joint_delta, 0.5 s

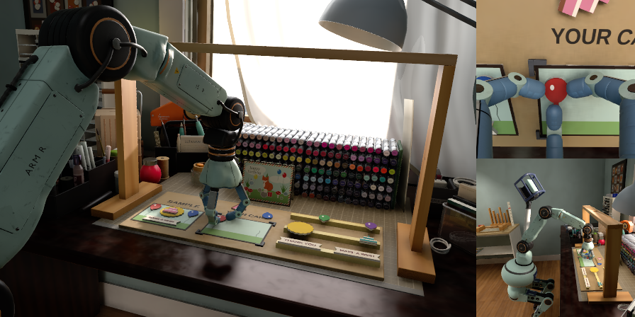R joints 15 19 86 4 61 102, 527 -131 13, 0 0 -100, -48 -88 0, 25, tips 0 -21 132, 19 10 133, -17 8 133. Torso joints 23. Base. Camera -275 -432 408, 91 30 -28, 32 -95 4

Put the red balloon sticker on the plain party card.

R501501498501501499510t500494500i505503500m495503500 B500500500
